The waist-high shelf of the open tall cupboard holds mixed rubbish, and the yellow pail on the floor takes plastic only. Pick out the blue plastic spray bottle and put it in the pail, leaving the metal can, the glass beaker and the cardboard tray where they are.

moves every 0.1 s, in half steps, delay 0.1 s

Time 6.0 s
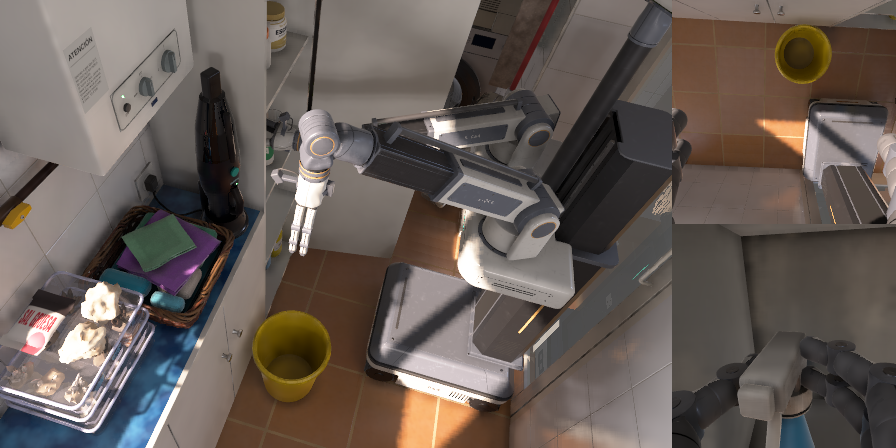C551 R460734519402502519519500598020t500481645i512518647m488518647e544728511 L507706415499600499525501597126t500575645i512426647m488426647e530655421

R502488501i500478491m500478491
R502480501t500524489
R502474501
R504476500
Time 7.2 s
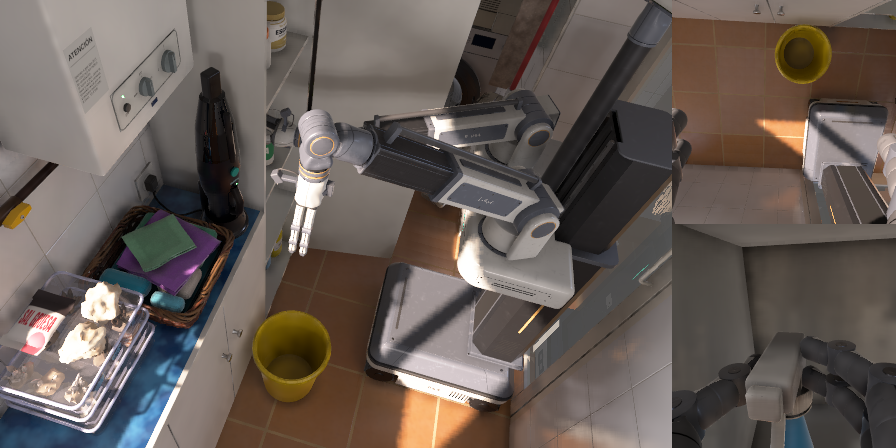C551 R462730519402502520520500598019t500482644i512518647m488518647e547725510 L507706415499600499525501597126t500575645i512426647m488426647e530655421

R565490489500498500500
R584492484
R596492479500498500500
R605492470499496502500
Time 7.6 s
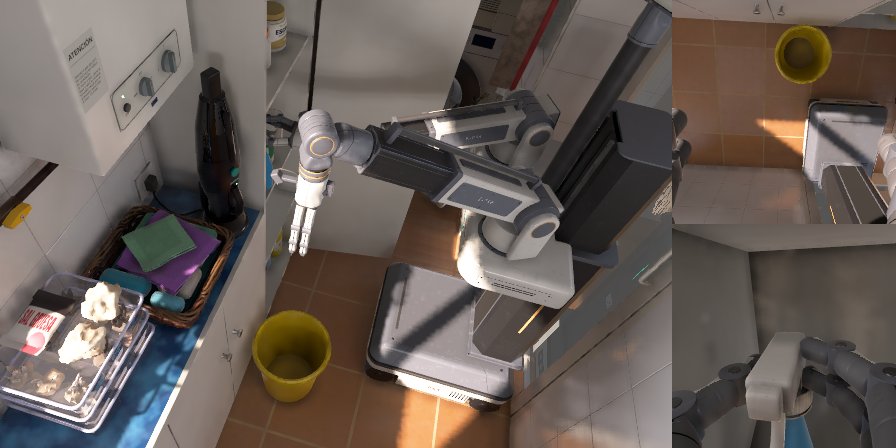C551 R478729515402502519519500598019t500482644i512518647m488518647e562724509 L507706415499600499525501597126t500575645i512426647m488426647e530655421

R604494458499494502500
R593498441500488500500
R577508425499484497500
R544528415499476493500t500523490i500477490m500478490
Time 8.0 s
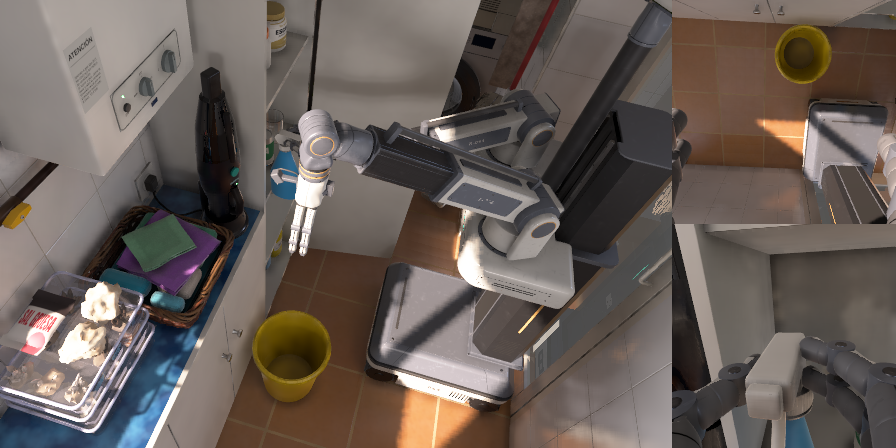C551 R498731501400503509510501600019t500482644i512518647m488518647e581724504 L507706415499600499525501597126t500575645i512426647m488426647e530655421

R512546411501470489500
R488560416501466485500
R482570424501464482500
R484572432501464480500
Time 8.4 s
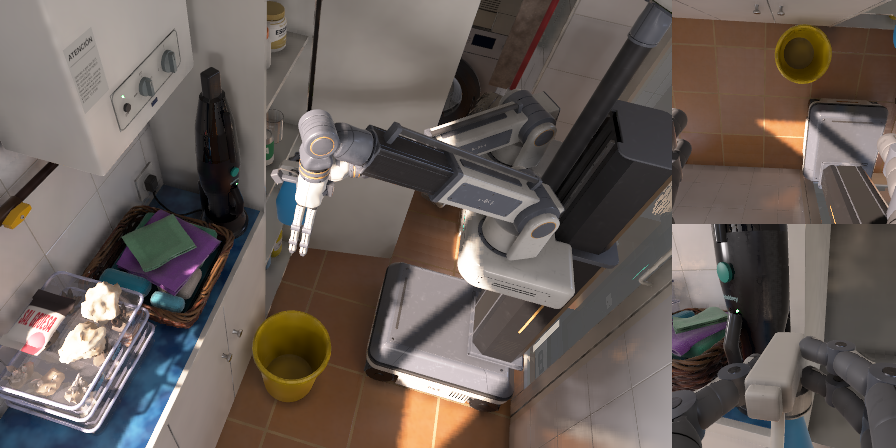C551 R496743486401512489489500599019t500482645i512518647m488518647e580729501 L507706415499600499525501597126t500575645i512426647m488426647e530655421

R486572438503466477500
R487572443506468476500
R489568444507470474500
R494566449510472473500
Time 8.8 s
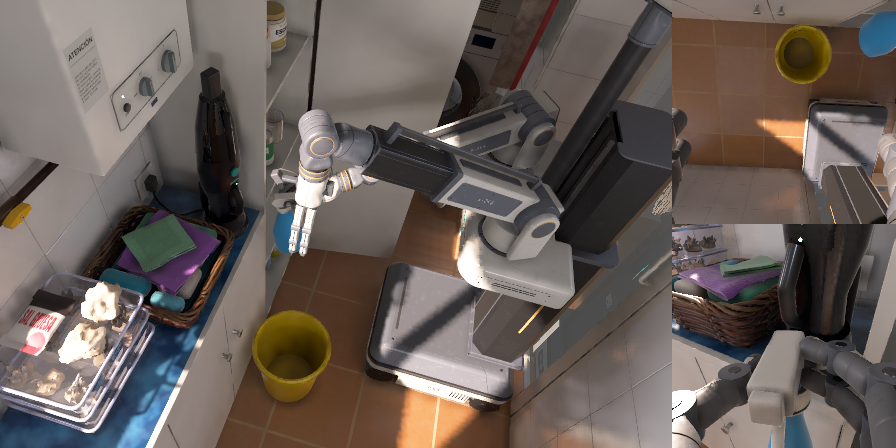C551 R493760471411531466464500593019t500482645i512518647m488517646e572734500 L507706415499600499525501597126t500575645i512426647m488426647e530655421

R495566450512476470500
R497564451515480467500
R499558452517480468500
R502554454519482469500
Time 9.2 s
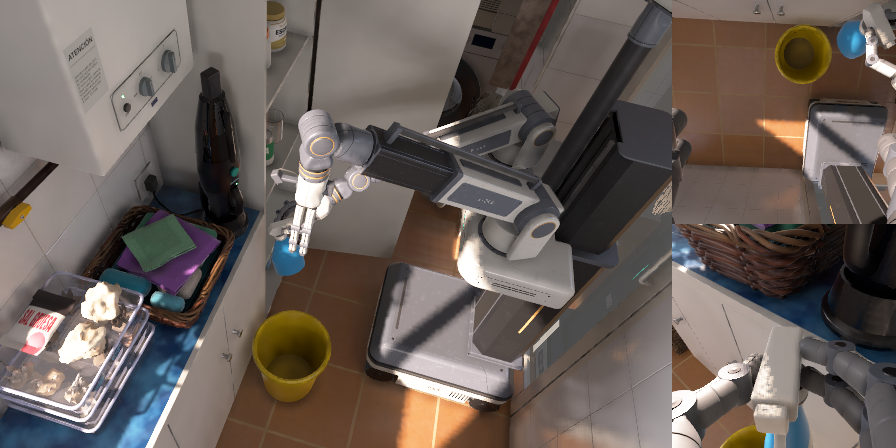C551 R493773461424551459452500588018t500481645i512518646m488516646e562736495 L507706415499600499525501597126t500575645i512426647m488426647e530655421

R505552457519484469500
R508550456520486467500
R509550457520486467500i500479491m500481492
R511550458522486468500
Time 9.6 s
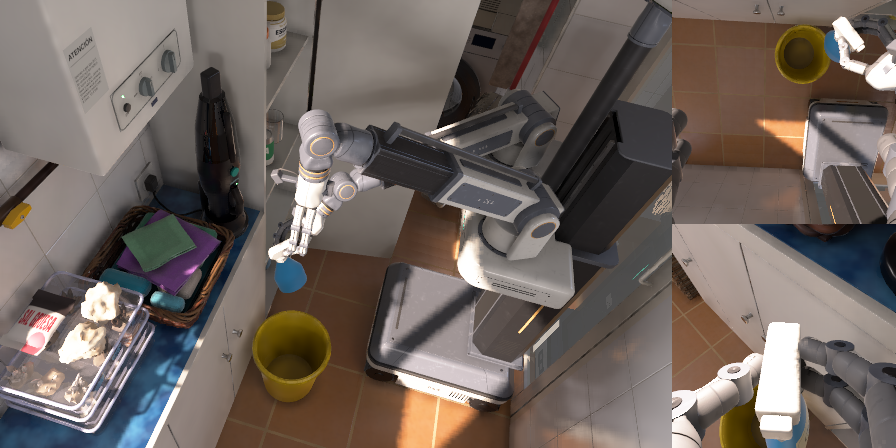C551 R494786452442571460443500582018t500481645i512517646m488516646e552737486 L507706415499600499525501597126t500575645i512426647m488426647e530655421

R513552459523486469500
R517562457522488471500
R520572454520488475500
R522582455508490489500
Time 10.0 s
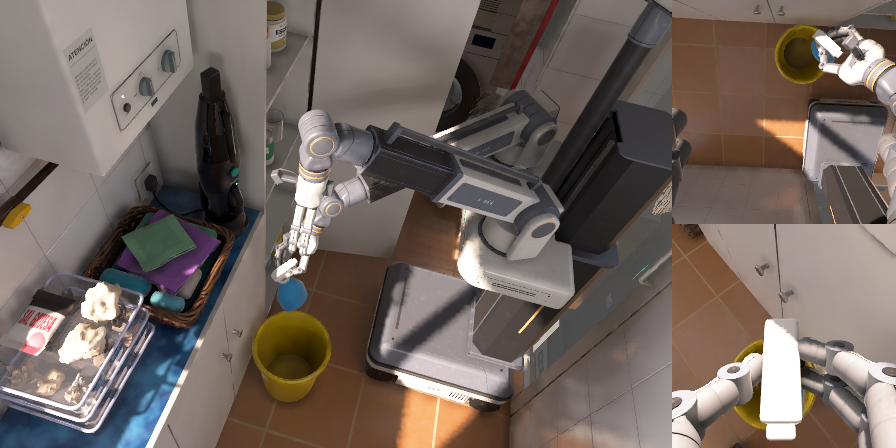C551 R497800443461587468436499577018t500481645i512516645m488516646e542742473 L507706415499600499525501597126t500575645i512426647m488426647e530655421

R522584460496492503500
R520572472488496514500
R516556479484500517500
R515542485484502517500
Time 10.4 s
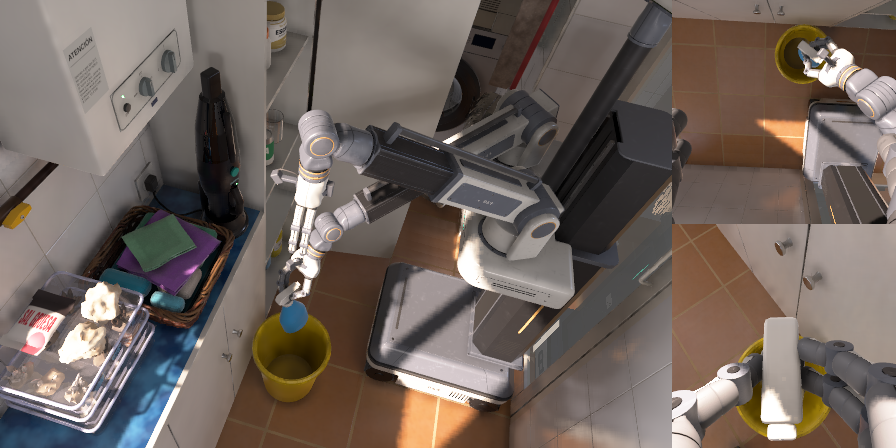C551 R500817436457582462433500574018t500481645i512516645m488515646e547758471 L507706415499600499525501597126t500575645i512426647m488426647e530655421

R512530491488502514500
R508518493492500511500
R505510498494500506500
R504502500496500503500
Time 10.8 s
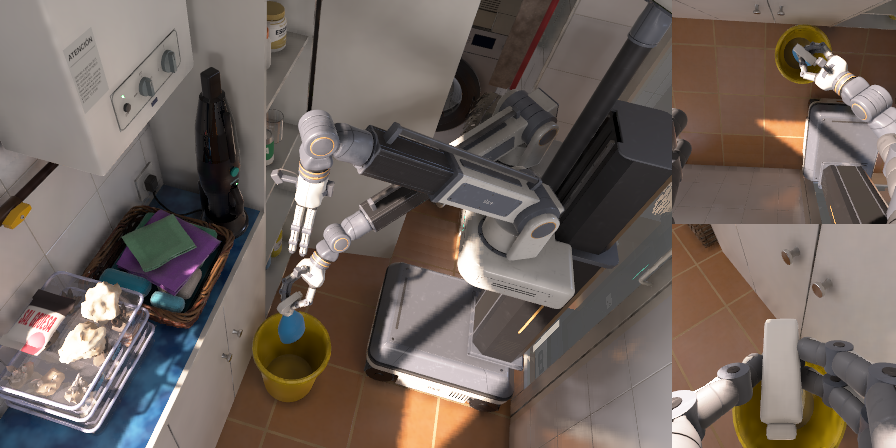C551 R501823434451575457434500575018t500481645i512516646m488515646e552766471 L507706415499600499525501597126t500575645i512426647m488426647e530655421

hold
hold
hold
hold
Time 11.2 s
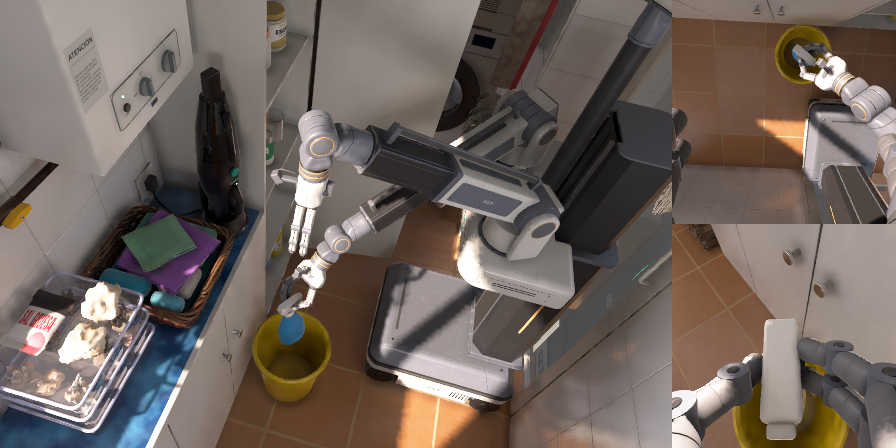C551 R501823434451575456434500575018t500481645i512516646m488515646e552767472 L507706415499600499525501597126t500575645i512426647m488426647e530655421

R502492501t500525488i500481492
hold
R503492499
hold
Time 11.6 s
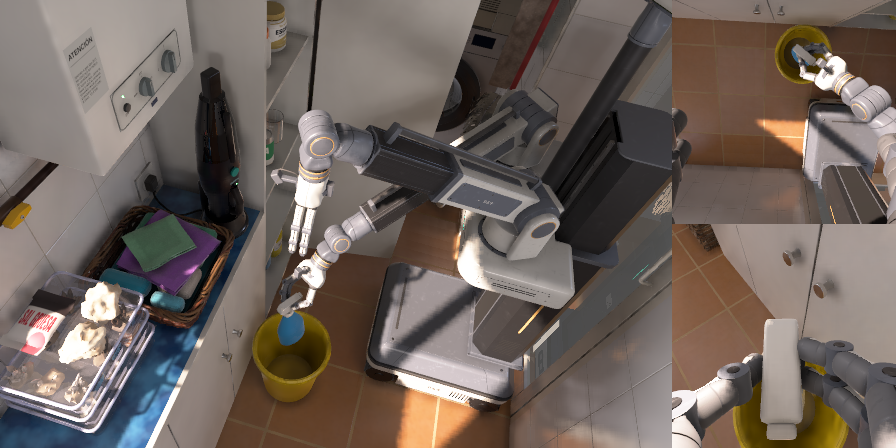C551 R501823434451575456434500575018t500481645i512516646m488515646e552767472 L507706415499600499525501597126t500575645i512426647m488426647e530655421

hold
hold
L504498502
R501500503e500504500 L504502502e500506500
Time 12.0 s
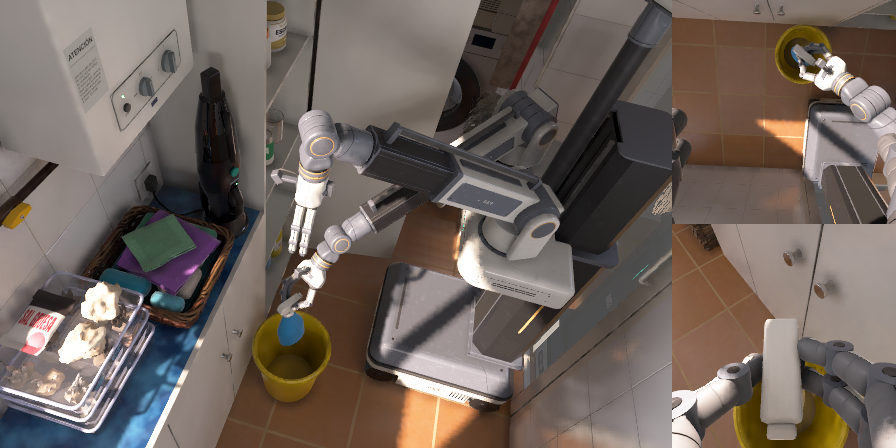C551 R501823434451575456434500575018t500481645i512516646m488515646e552766471 L507706415499600499525501597126t500575645i512426647m488426647e530655421

R501506503e500510500 L502510501e498514499
R504514502e502518501 L502518501e500520500
R504520502e502524501 L504522502e500526500
R504528502e502532501 L504528502e500532500
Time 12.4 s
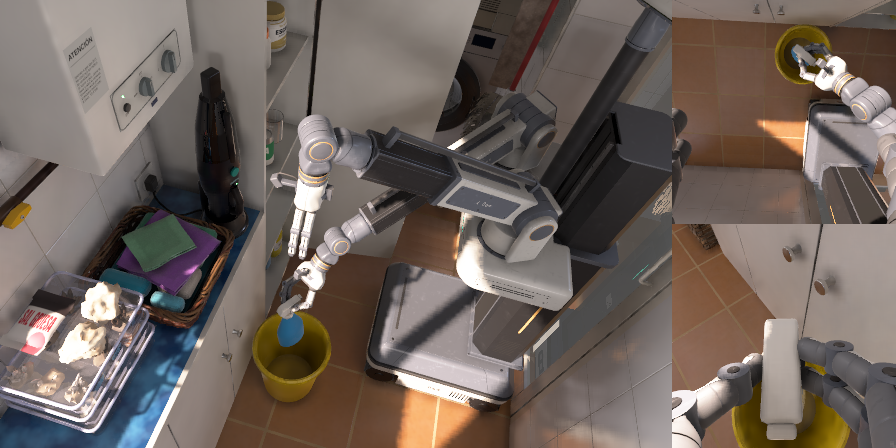C551 R502827434451575456434500575018t500481645i512516646m488515646e552770472 L507710415499600499525501597126t500575645i512426647m488426647e530659421

R502532501e500536500 L504536502e502538501
R502538501e500542500 L502544501e500546500
R502544501e500548500 L504548502e500552500
R502550501e500552500 L504552502e502554501
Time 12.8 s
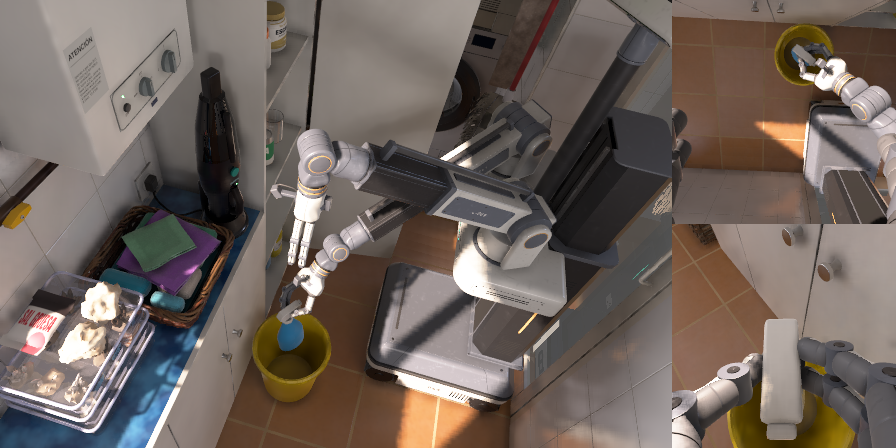C551 R501837434451575456434500575018t500481645i512516646m488515646e552780471 L507721415499600499525501597126t500575645i512426647m488426647e530669421

R502546501e500550500 L504550502e500552500
R502536501e502540501 L502540501e500544500
R504532502e502536501 L502534501e500538500
R504538502e502542501 L504540502e500544500
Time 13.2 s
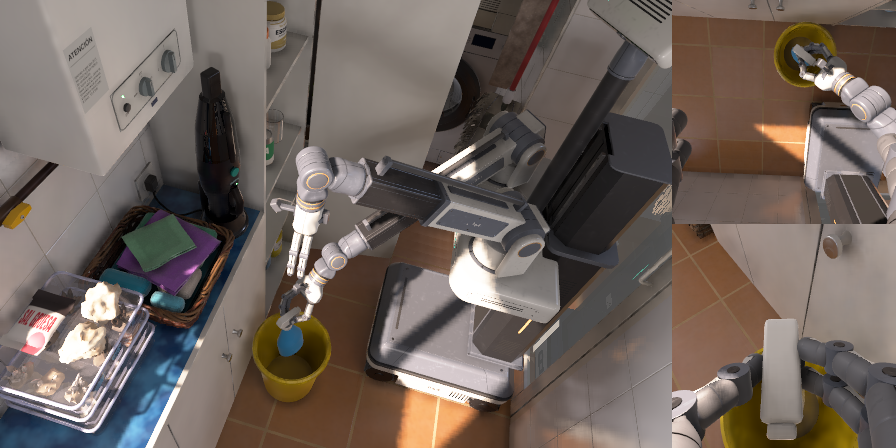C551 R501846434451575456434500575018t500481645i512516646m488515646e552789471 L507729415499600499525501597126t500575645i512426647m488426647e530678421

R502536501e502540501 L504540502e502544501
R502532501e500536500 L504536502e500540500
R502534501e500538500 L504536502e500540500
R501536503e502540501 L504538502e503542499
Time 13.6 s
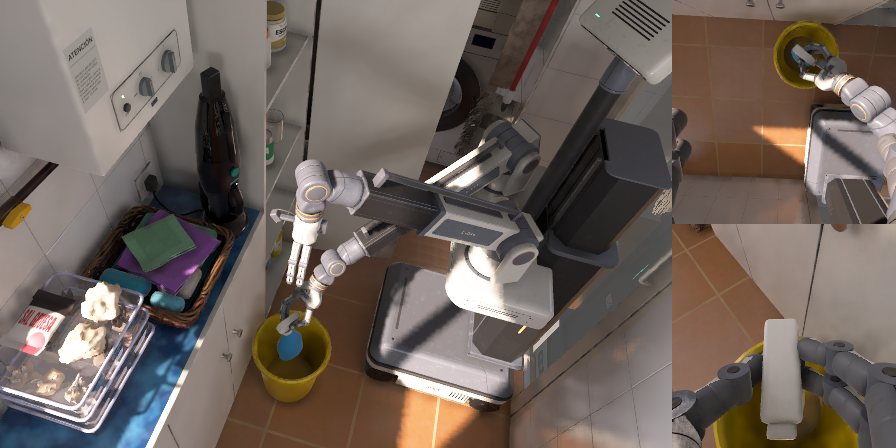C551 R502856434451575456434500575018t500481645i512516646m488515646e552798471 L507739415499600499525501597126t500575645i512426647m488426647e530687421

R501536503e502540501 L502538501e500542500
R502532501i500482493e502536501 L502536501e500540500
R504534502e502536501 L502536501e500540500
R502534501e502538501 L504538502e502542501
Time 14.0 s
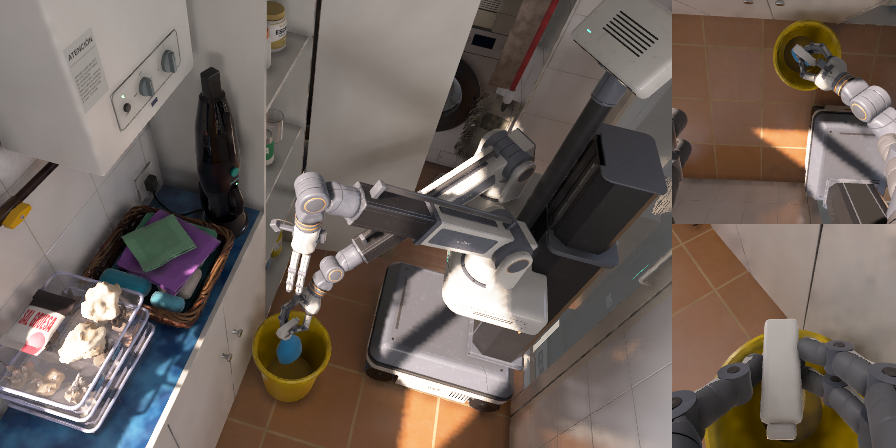C551 R502864434451575456434500575018t500481645i512516646m488515646e552807471 L507748415499600499525501597126t500575645i512426647m488426647e530696421

R502536501e502538501 L504538502e503544499
R502534501e500538500 L504538502e500542500
R504534502e502538501 L502538501e500542500
R502538501e502542501 L502542501e500546500
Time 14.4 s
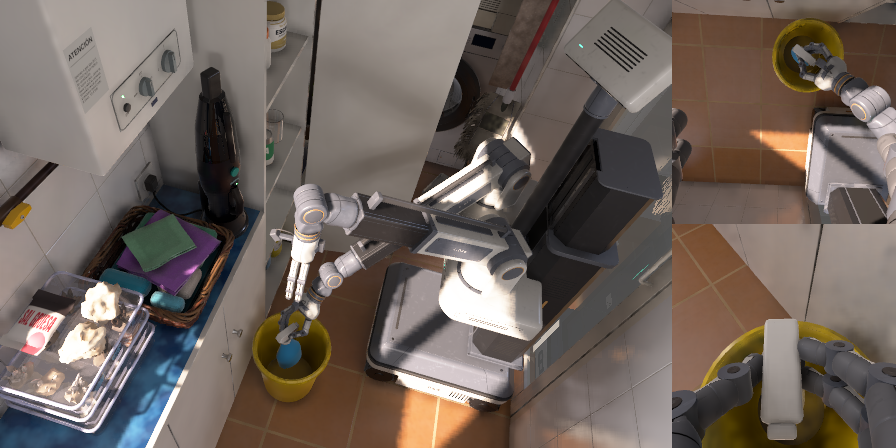C551 R502872434451575456434500575018t500481645i512516646m488515646e552815471 L507755415499600499525501597126t500575645i512426647m488426647e530704421

R502538501e500542500 L502542501e500546500
R502540501e500544500 L502542501e500546500
R502540501e502544501 L504542502e502546501
R502542501e500546500 L504544502e502548501
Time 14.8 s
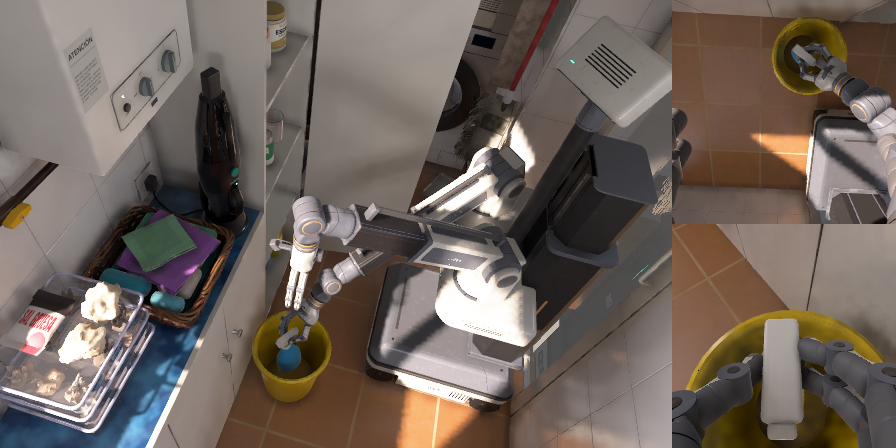C551 R502882434451575456434500575018t500481645i512516646m488515646e552825471 L507765415499600499525501597126t500575645i512426647m488426647e530714421

R501542503e500544500 L502546501e500548500
R501532503e502536501 L502536501e500540500
R502528501e502532501 L503530499e500534500
R502524501e502530501 L504528500e503532499
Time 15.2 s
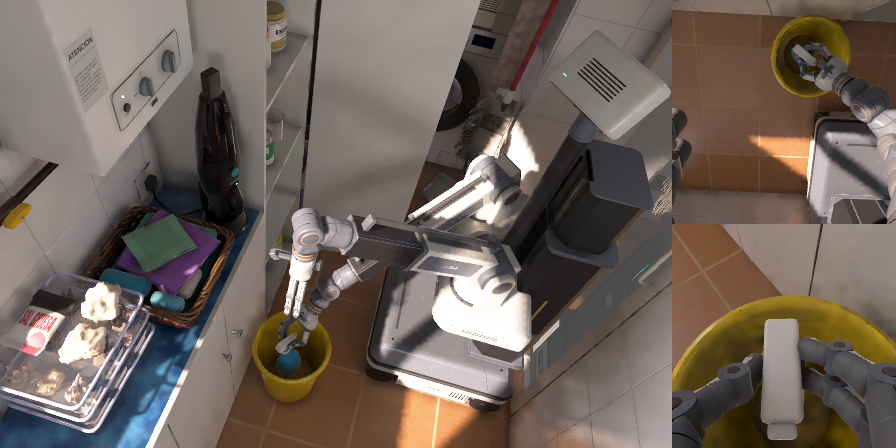C551 R501890434450575456434500575018t500481645i512516646m488515646e552833471 L507773415499600499525501597126t500575645i512426647m488426647e530722421

R502532501e502536501 L502534501e500538500
R502532501e500536500 L502536501e500540500
R502538501e502540501 L502540501e502544501
R502536501e502540501 L504540502e502544501
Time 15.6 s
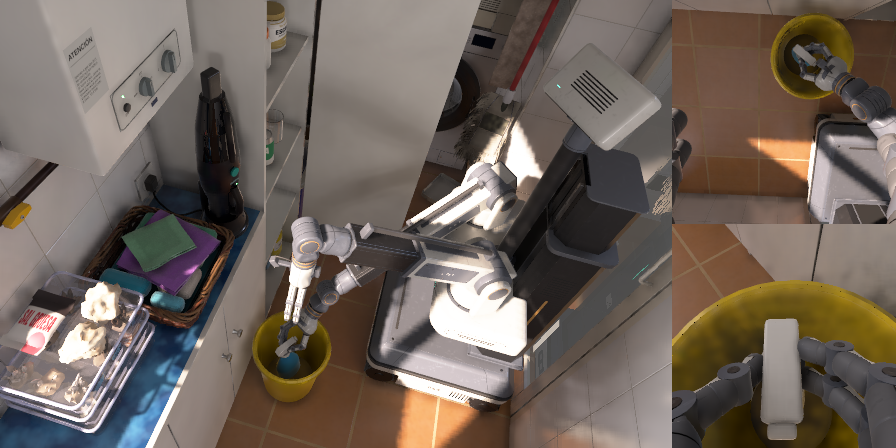C551 R502899434451575456434500575018t500481645i512516646m488515646e552842471 L507783415499600499525501597126t500575645i512426647m488426647e530731421

R502534501e502538501 L504538502e502542501
R502534501e502538501 L502538501e500542500
R502536501e500540500 L502538501e500542500
R502538501e500540500 L502538501e500542500
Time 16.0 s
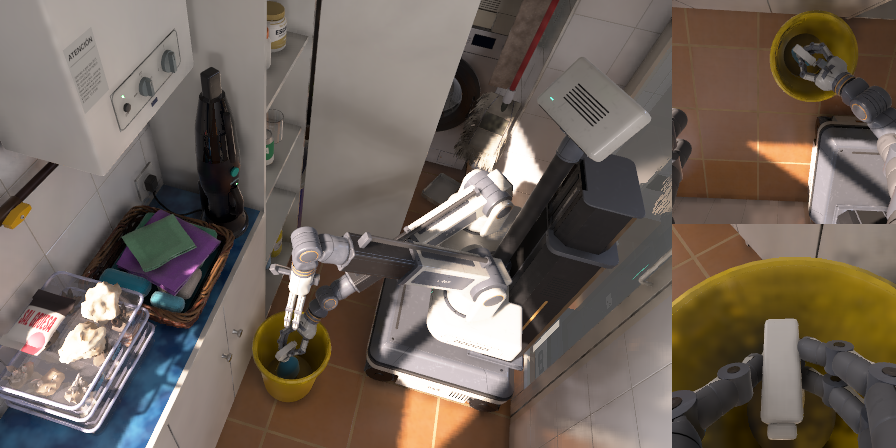C551 R502907434451575456434500575018t500481645i512516646m488515646e552850471 L507790415499600499525501597126t500575645i512426647m488426647e530739421

R502536501e500540500 L504540502e500544500
R502536501e500540500 L502540501e500544500
R502534501e502538501 L502538501e500542500
R499530502e500534500 L502532501e500536500
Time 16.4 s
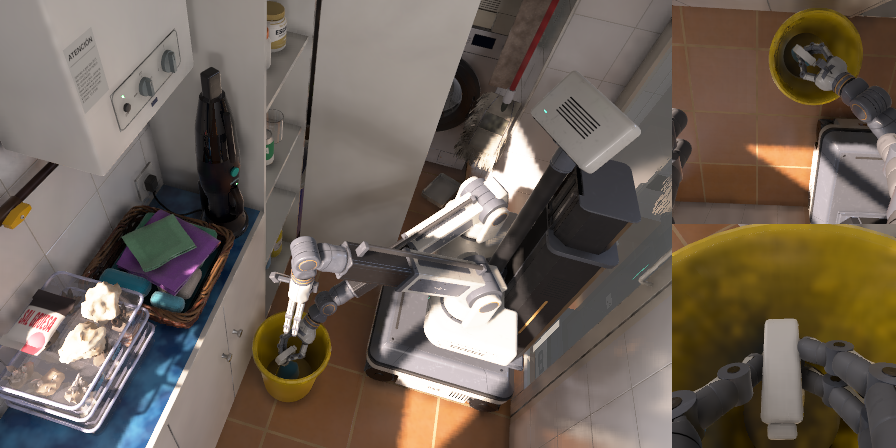C551 R502917434451575456434500575018t500481645i512516646m488515646e552859471 L507800415499600499525501597126t500575645i512426647m488426647e530748421

R499522502e500528500 L502526501e500530500
R502516501e502522501 L502520501e498526499
R502510501 L502514501
R502502501e502506501 Le500510500
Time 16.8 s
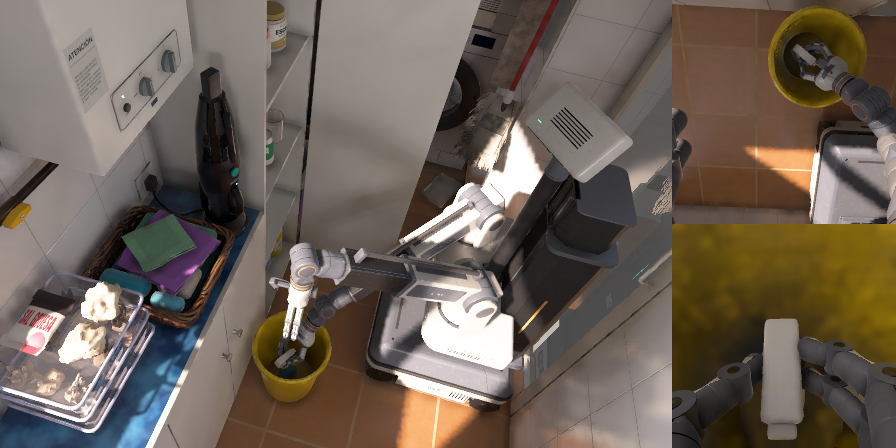C551 R502920434451575456434500575018t500481645i512516646m488515646e552864471 L507804415499600499525501597126t500575645i512426647m488426647e530753421

hold
hold
hold
hold
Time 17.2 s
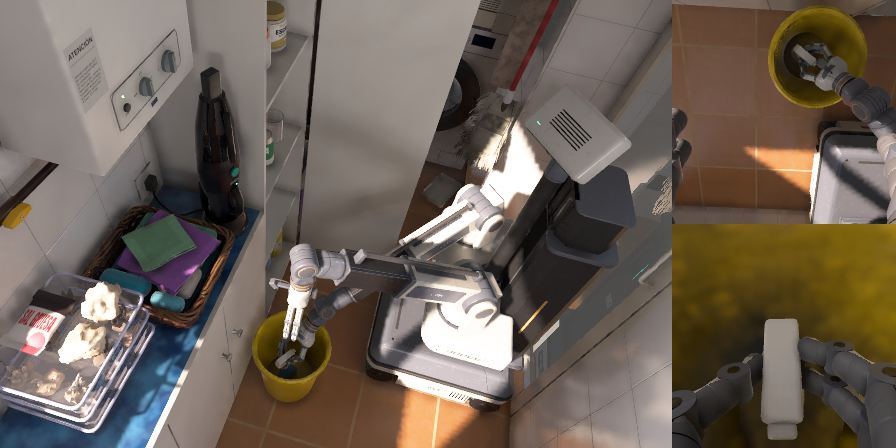C551 R502921434451575456434500575018t500481645i512516646m488515646e552865472 L507804415499600499525501597126t500575645i512426647m488426647e530754421

R502496501
R502500501
R502504501
R502506501
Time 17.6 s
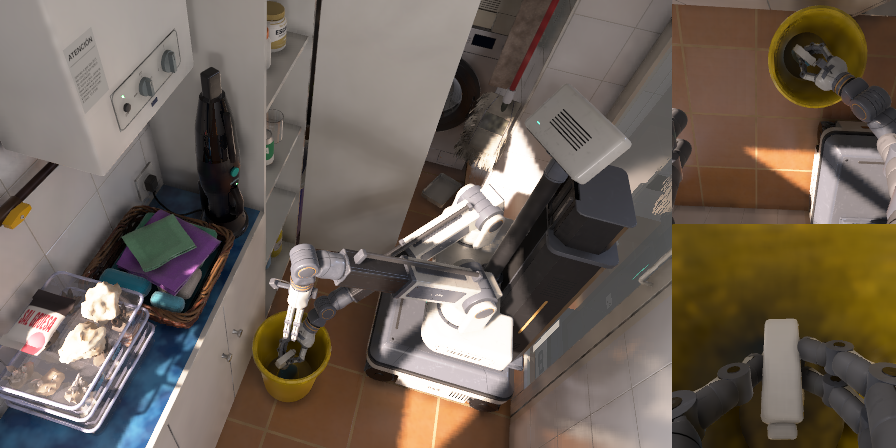C551 R502922434451575456434500575018t500481645i512516646m488515646e552866471 L507805415499600499525501597126t500575645i512426647m488426647e530754421

R500506500
R500506500
R502494501
R504492502
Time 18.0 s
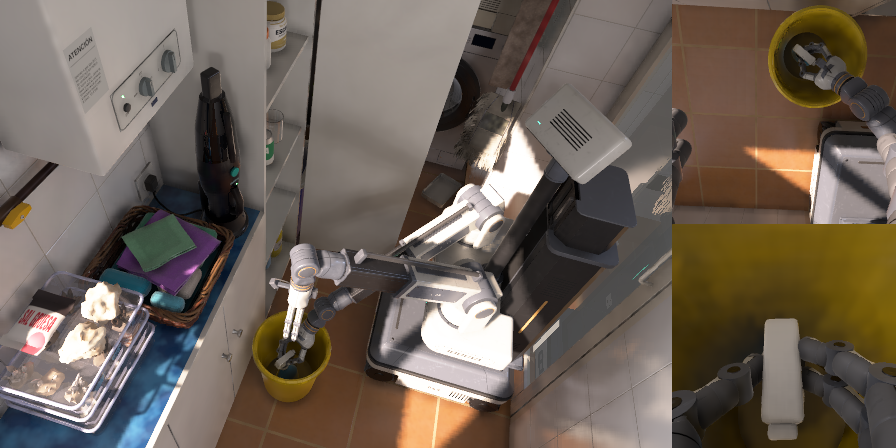C551 R502923434451575456434500575018t500481645i512516646m488516646e552866472 L507805415499600499525501597126t500575645i512426647m488426647e530754421

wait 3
L502496501
R500496500t500515494i500490497m500489496
Rt500501500i500499500m500499500
Rt500499500i500501500m500501500
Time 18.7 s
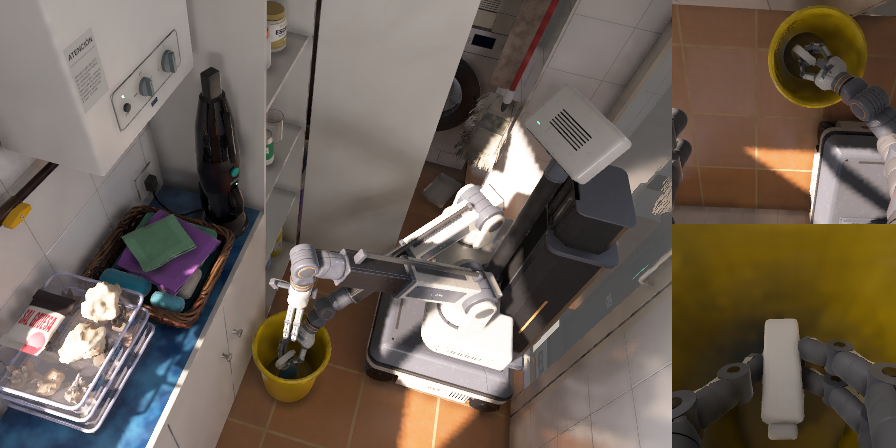C551 R501923434450575456434500575019t500480645i512517646m488516646e552866471 L507804415499600499525501597126t500575645i512426647m488426647e530754421

Rt500497500i500502500m500502500
Rt500497500i500503500m500503500
Rt500493500i500508500m500509500
Rt500492500i500509500m500511500
